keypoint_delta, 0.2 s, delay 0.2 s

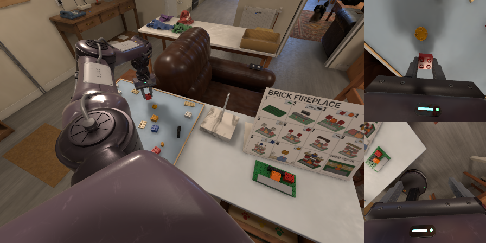R 516 281 -78, 3 100 1, 51 -1 -86, 110. L -200 577 667, 0 100 0, -90 0 -44, 30. Base. Head 54 50. Camera 634, 0 77 63, 100 0 0

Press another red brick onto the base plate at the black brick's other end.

R501500500 L577494435530500512473500488 B500500500 E500500
